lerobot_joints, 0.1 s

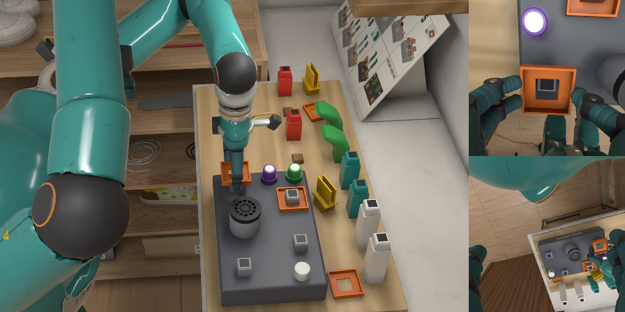R joints 153 37 -58 95 139 -106 18, 216 44 401, 0 0 -100, 0 100 0, 126, tips 0 -75 146, 12 74 147, -12 74 147. L joints 95 85 -57 130 -75 94 -9, 370 239 123, -1 1 -100, 21 -98 -1, 51, tips 0 34 145, 12 -33 146, -12 -33 146. Torso joints 430. Base. Camera 495 -622 1030, -10 70 -71, 99 14 0
{"right_j1.pos": 153.4, "right_j2.pos": 36.9, "right_j3.pos": -58.2, "right_j4.pos": 94.5, "right_j5.pos": 139.2, "right_j6.pos": -106.2, "right_j7.pos": 17.9, "right_grip.pos": 100, "right_thumb_x.pos": 0.0, "right_thumb_y.pos": -74.9, "right_thumb_z.pos": 145.6, "right_index_x.pos": 11.5, "right_index_y.pos": 73.6, "right_index_z.pos": 146.7, "right_middle_x.pos": -11.5, "right_middle_y.pos": 73.6, "right_middle_z.pos": 146.7, "left_j1.pos": 95.3, "left_j2.pos": 85.2, "left_j3.pos": -57.3, "left_j4.pos": 130.4, "left_j5.pos": -74.7, "left_j6.pos": 93.9, "left_j7.pos": -8.5, "left_grip.pos": 40, "left_thumb_x.pos": 0.0, "left_thumb_y.pos": 34.2, "left_thumb_z.pos": 145.2, "left_index_x.pos": 11.5, "left_index_y.pos": -33.5, "left_index_z.pos": 146.4, "left_middle_x.pos": -11.5, "left_middle_y.pos": -33.4, "left_middle_z.pos": 146.3, "t1.pos": 429.8, "forward.pos": 0.0, "left.pos": 0.0, "turn_left.pos": 0.0}

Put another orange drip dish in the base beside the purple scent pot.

{"right_j1.pos": 153.4, "right_j2.pos": 36.8, "right_j3.pos": -58.2, "right_j4.pos": 94.5, "right_j5.pos": 139.2, "right_j6.pos": -106.2, "right_j7.pos": 17.9, "right_grip.pos": 100, "right_thumb_x.pos": 0.0, "right_thumb_y.pos": -74.9, "right_thumb_z.pos": 145.6, "right_index_x.pos": 11.5, "right_index_y.pos": 73.6, "right_index_z.pos": 146.8, "right_middle_x.pos": -11.5, "right_middle_y.pos": 73.6, "right_middle_z.pos": 146.8, "left_j1.pos": 94.9, "left_j2.pos": 85.4, "left_j3.pos": -57.3, "left_j4.pos": 130.5, "left_j5.pos": -75.0, "left_j6.pos": 93.5, "left_j7.pos": -8.7, "left_grip.pos": 29, "left_thumb_x.pos": 0.0, "left_thumb_y.pos": 16.6, "left_thumb_z.pos": 141.3, "left_index_x.pos": 11.5, "left_index_y.pos": -20.5, "left_index_z.pos": 143.9, "left_middle_x.pos": -11.5, "left_middle_y.pos": -20.4, "left_middle_z.pos": 143.7, "t1.pos": 429.8, "forward.pos": 0.0, "left.pos": 0.0, "turn_left.pos": 0.0}
